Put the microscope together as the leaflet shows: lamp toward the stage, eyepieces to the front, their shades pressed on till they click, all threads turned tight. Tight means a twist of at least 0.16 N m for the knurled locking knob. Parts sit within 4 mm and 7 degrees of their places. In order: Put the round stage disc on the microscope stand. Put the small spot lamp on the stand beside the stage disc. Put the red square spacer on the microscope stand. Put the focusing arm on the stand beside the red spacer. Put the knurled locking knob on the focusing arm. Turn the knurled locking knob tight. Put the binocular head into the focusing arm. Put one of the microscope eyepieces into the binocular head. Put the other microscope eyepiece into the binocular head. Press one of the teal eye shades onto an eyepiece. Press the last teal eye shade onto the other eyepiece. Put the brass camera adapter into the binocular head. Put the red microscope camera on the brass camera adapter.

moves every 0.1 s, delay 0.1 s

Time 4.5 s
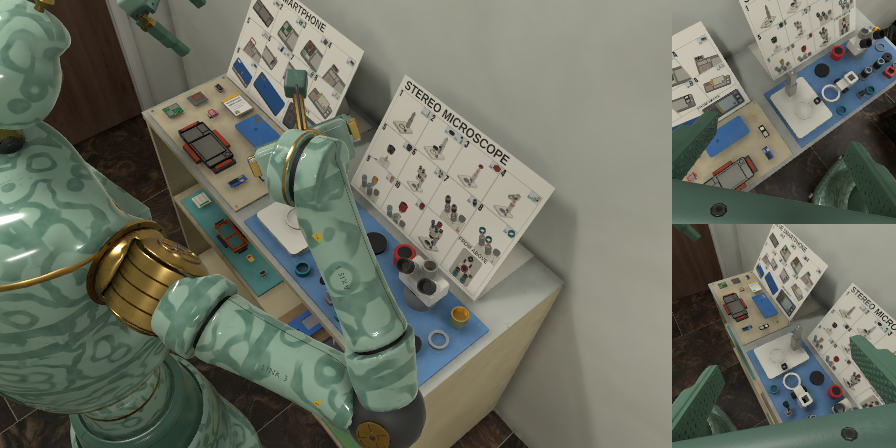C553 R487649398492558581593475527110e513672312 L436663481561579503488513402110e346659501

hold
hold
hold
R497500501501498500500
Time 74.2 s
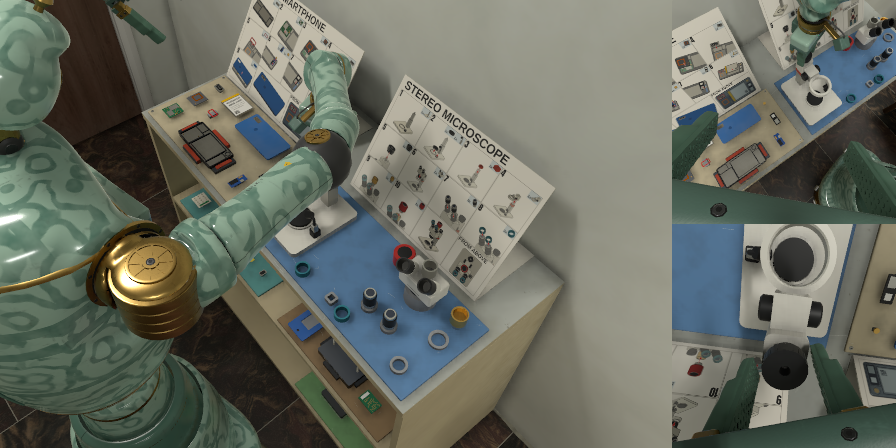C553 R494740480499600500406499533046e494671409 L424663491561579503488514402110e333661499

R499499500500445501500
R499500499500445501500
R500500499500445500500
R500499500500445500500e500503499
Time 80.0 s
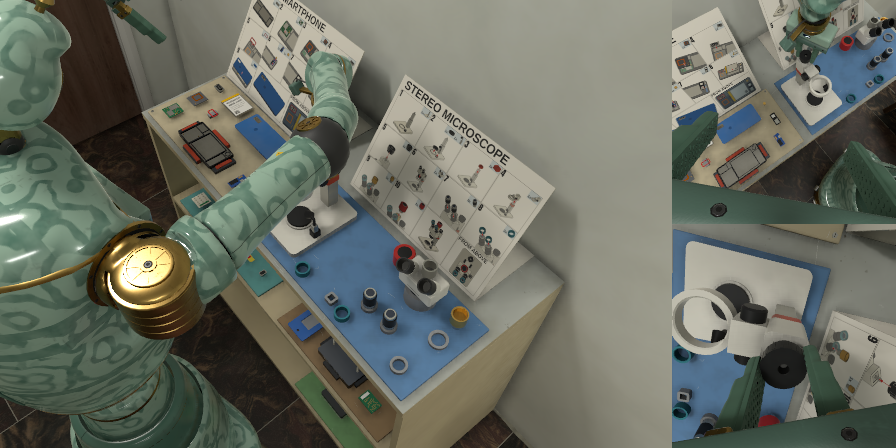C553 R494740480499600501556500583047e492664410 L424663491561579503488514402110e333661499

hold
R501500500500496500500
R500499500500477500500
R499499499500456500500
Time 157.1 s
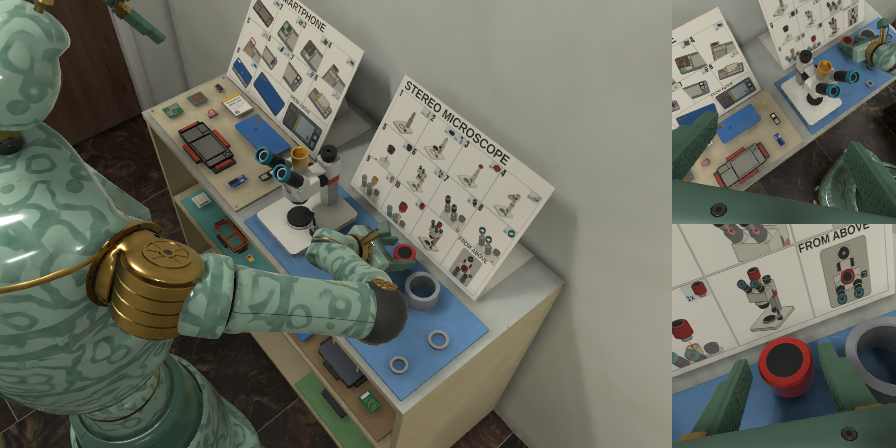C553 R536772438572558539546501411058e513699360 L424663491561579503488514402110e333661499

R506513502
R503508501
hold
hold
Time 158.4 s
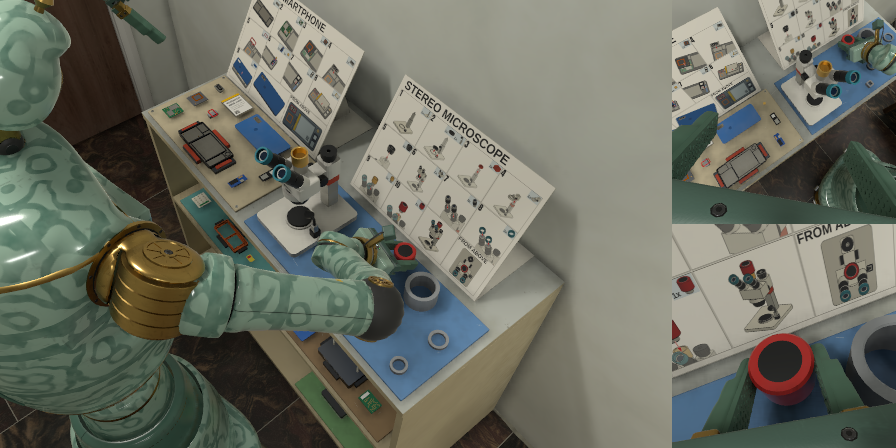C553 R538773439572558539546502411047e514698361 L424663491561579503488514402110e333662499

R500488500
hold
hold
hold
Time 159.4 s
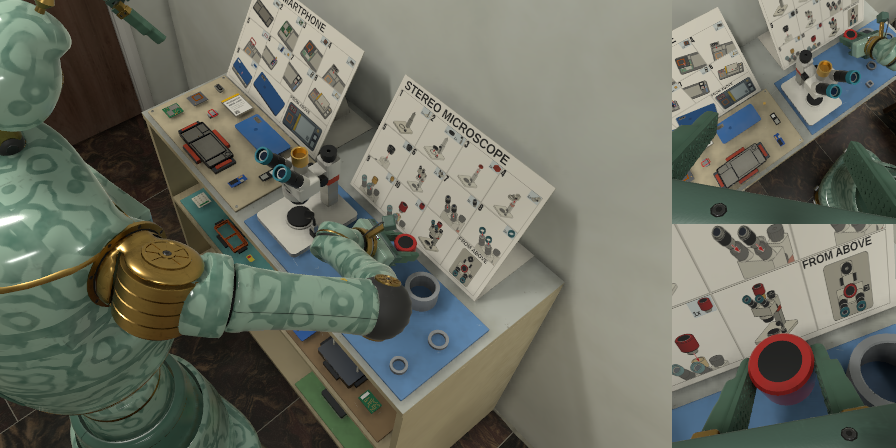C553 R537764439571558539547502412047e516694359 L424663491561579503488514402110e333662499

R482463510500490500500
R477460514500487500500
R472460517500485499500e507479496
R470463517501483499500e506480498
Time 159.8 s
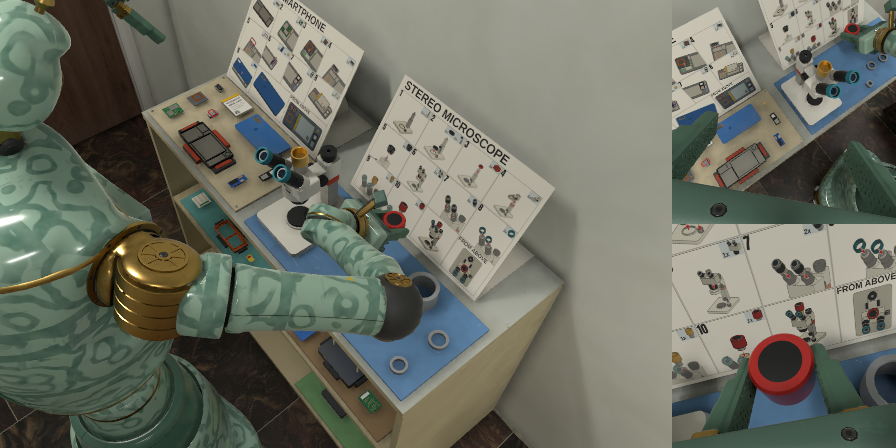C553 R528748445564557552562501422047e519687356 L424663491561579503488514402110e333661499

R470465517501483500500
R470468517500483500500
R469469517500483500500
R468470517501482500500
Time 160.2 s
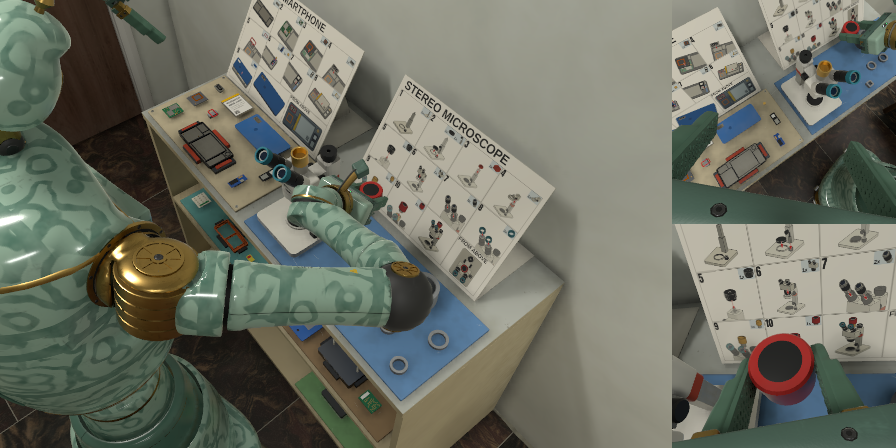C553 R514734452549557566580501440047e521679356 L424663491561579503488514402110e333661499

R467470518501482500500
R466470519501483499500
R463471520500483500500
R460473521500484500500
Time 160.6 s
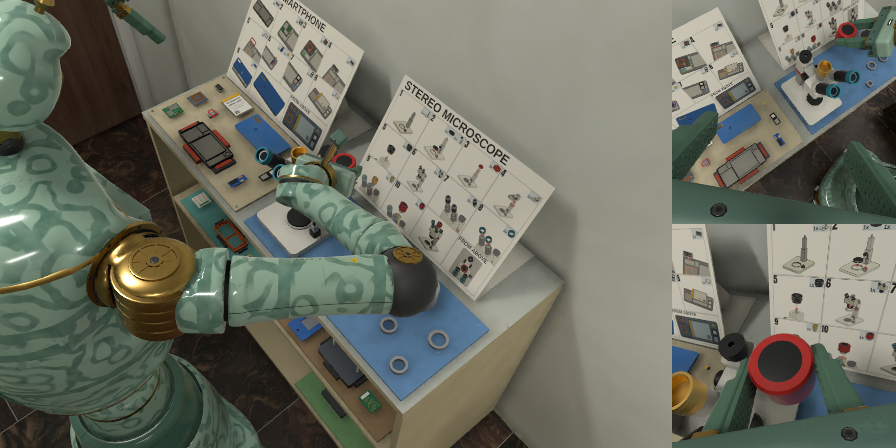C553 R499722460531556577593501463047e521673359 L424663491561579503488514402110e333661499

R459475521501486500500e497484523
R461483520501490500500
R465492517500494500500
R477503511500497500500
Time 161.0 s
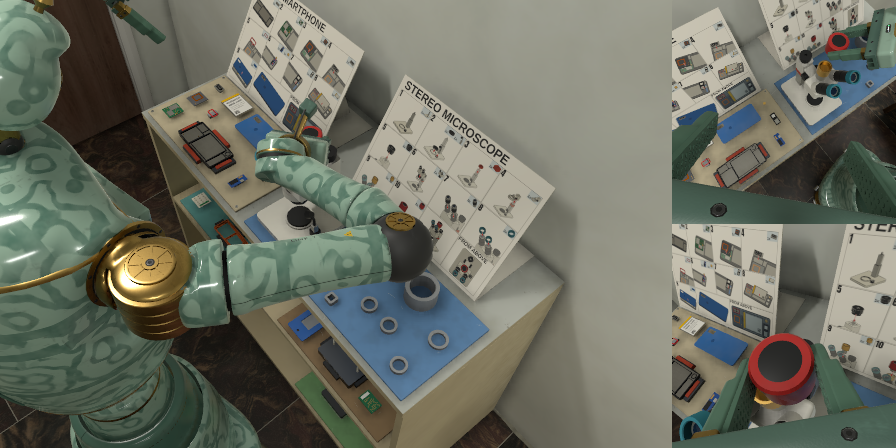C553 R483715468518556581597500478047e519669371 L424663491561579503488514402110e333661499

R488510506
R496509502
hold
hold
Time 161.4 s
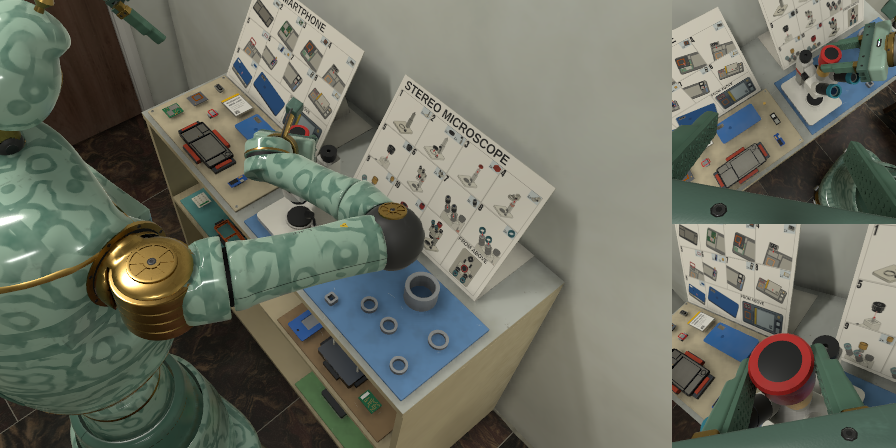C553 R480718470518555581598500479047e518671374 L424663491561579503488514402110e333661499

hold
R500500499
R500502500
R500504500
R500505500
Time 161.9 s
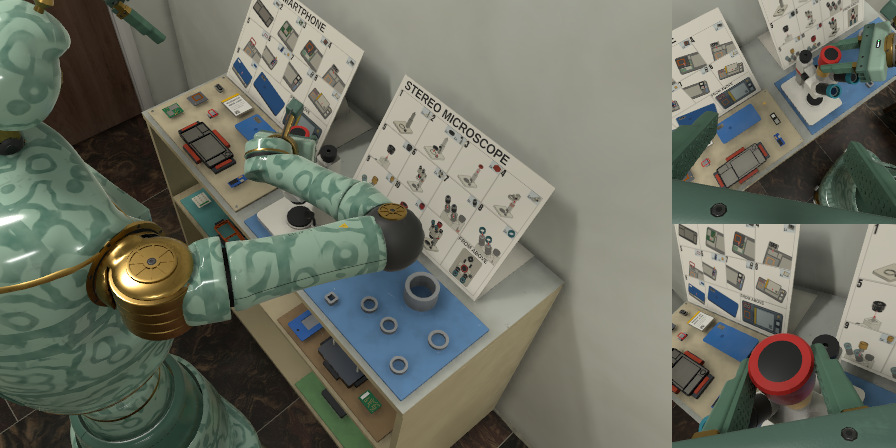C553 R480719470518555581598500479047e518672374 L424663491561579503488514402110e333661499

R500504500
R500504499
R500504499
R500504500
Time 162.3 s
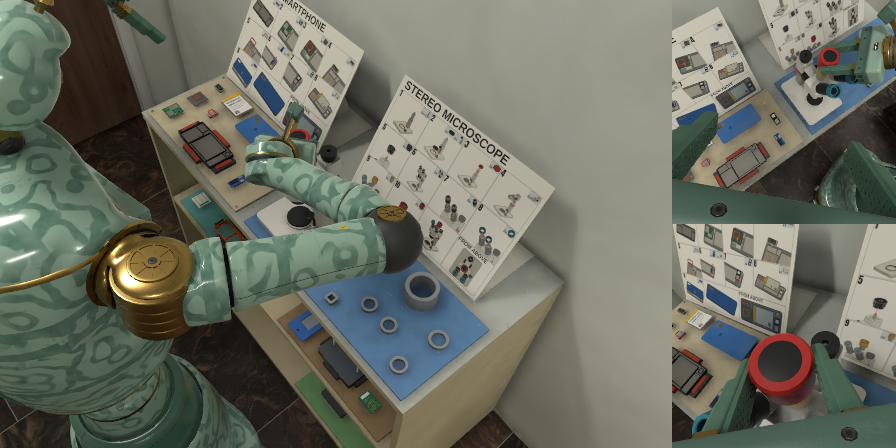C553 R480721470518555581598500478047e518673374 L424663491561579503488514402110e333661499

R500505500
R499505499
R499504499
R500504500
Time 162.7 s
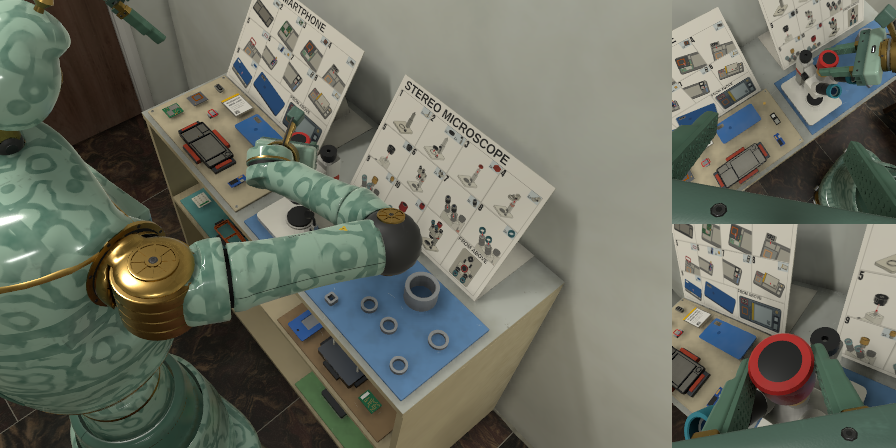C553 R480723471518555581598500478047e517675374 L424663491561579503488514402110e333661499

R500503500
hold
hold
R500499500
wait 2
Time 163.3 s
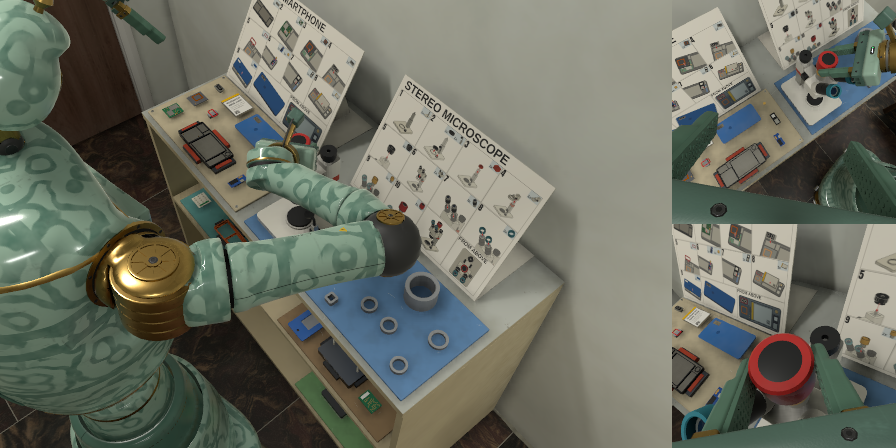C553 R480723471518556581598500479047e517675374 L424663491561579503488514402110e333661499

hold
R500500499500500500510
hold
hold
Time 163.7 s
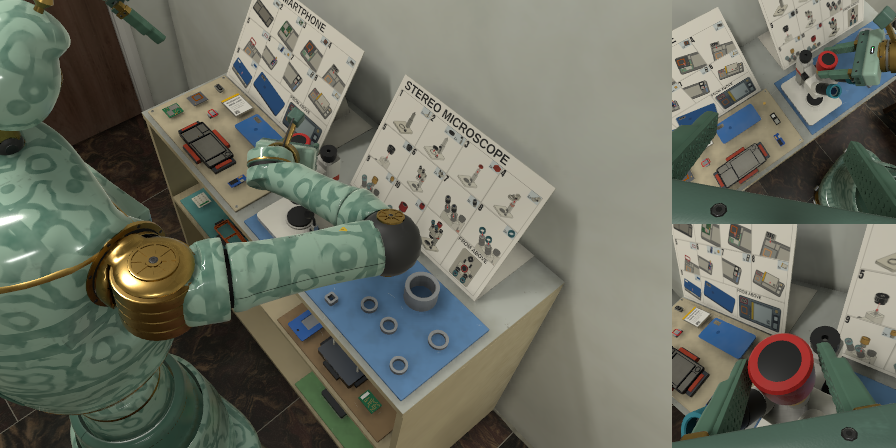C553 R480723471518556581598501478057e517675374 L424663491561579503488514402110e333661499

R498492496
R497482490500500500505
R501473483501503500500
R507468476500509500509
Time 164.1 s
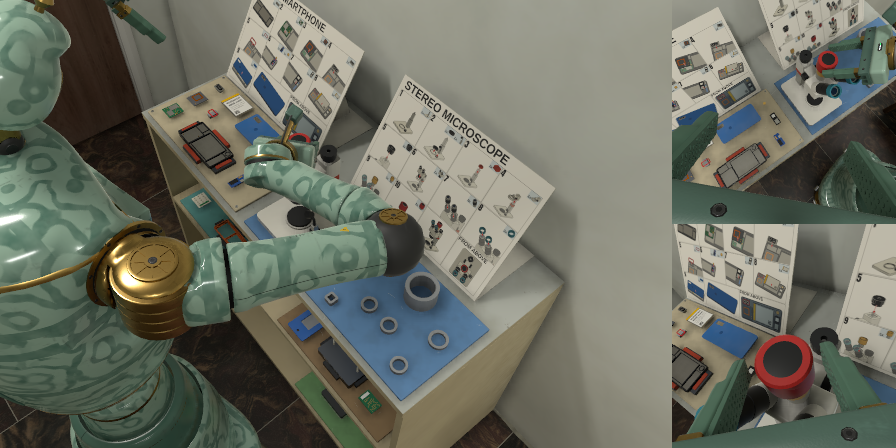C553 R480717467519555581597501477062e519672371 L424663491561579503488514402110e333661499

R516471473500513500500
R525480472500516500509
R531487472500518500500
R533489473500517500500
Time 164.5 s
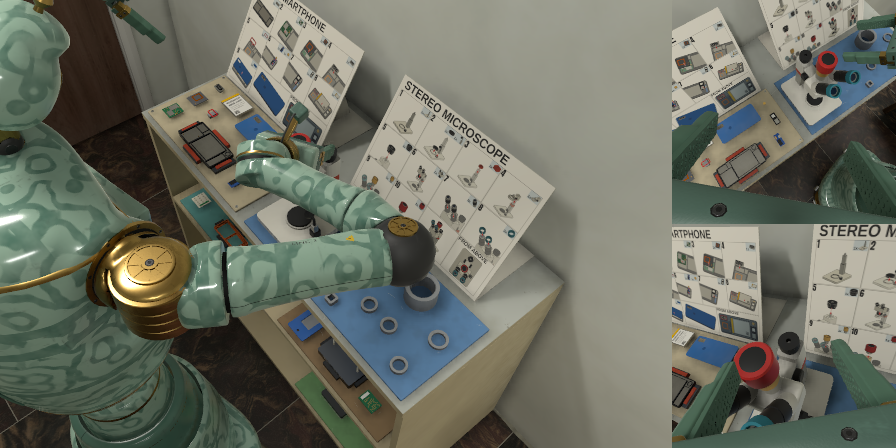C553 R489708455536555575590501457080e521668363 L424663491561579503488514402110e333661499

R528490477500512500500
R520491482500506499500
R511495489
R504498495499501500500
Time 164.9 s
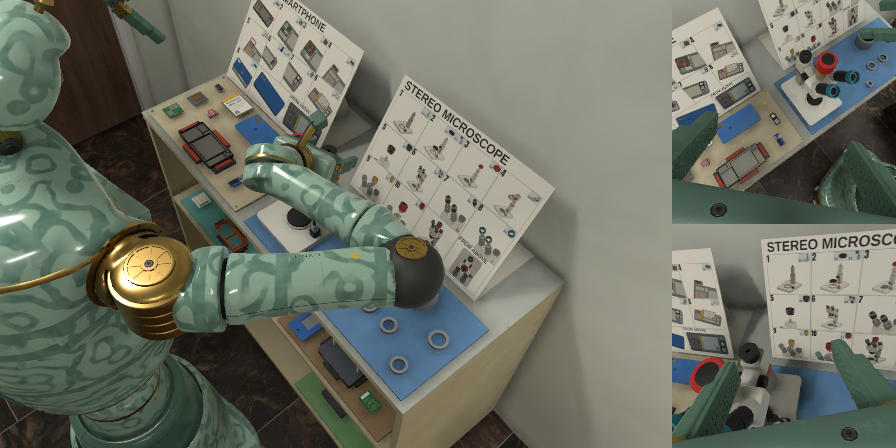C553 R498704447544555571585501447080e522666355 L424663491561579503488514402110e333661499

R501499499
hold
hold
hold
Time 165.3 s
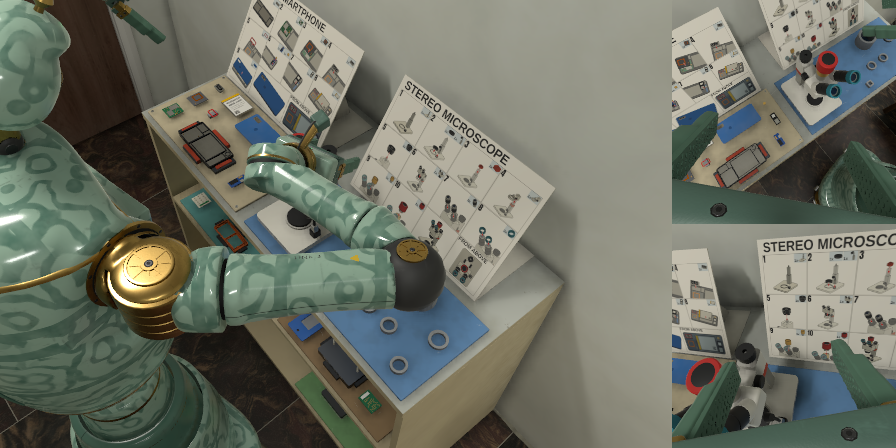C553 R498704447544556570585500447080e522666355 L424663491561579503488514402110e333661499

hold
hold
hold
hold
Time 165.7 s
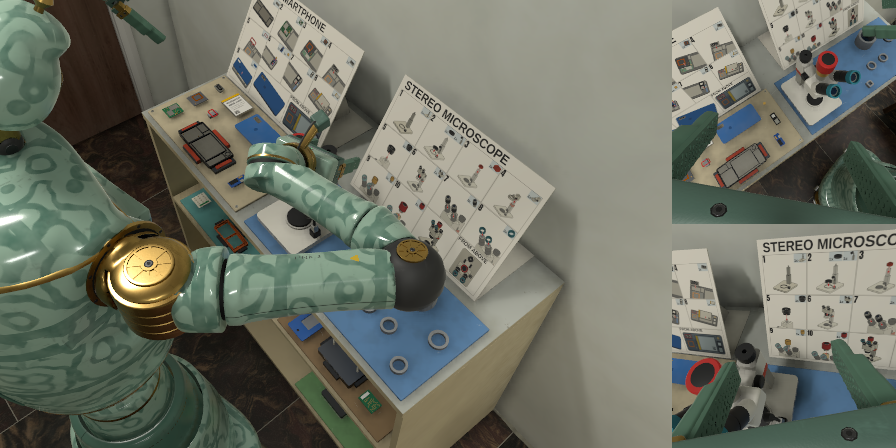C553 R498704447544556570585500447080e522666355 L424663491561579503488514402110e333661499

hold
hold
hold
hold
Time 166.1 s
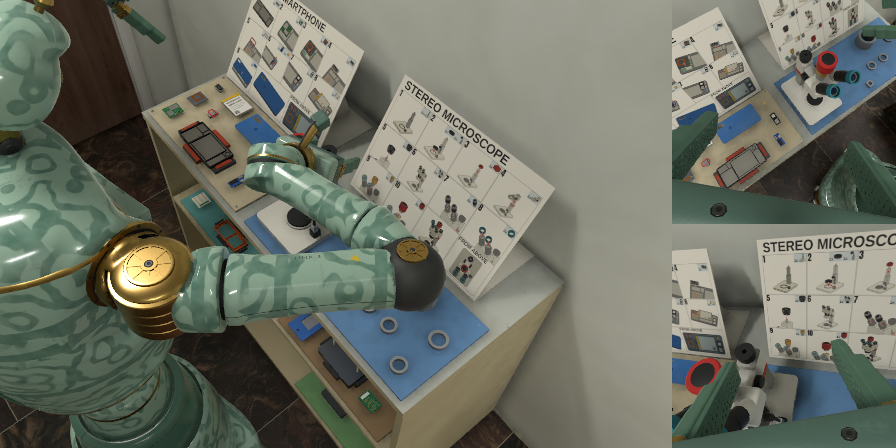C553 R498704447544556570585500447080e522666355 L424663491561579503488514402110e333661499

done
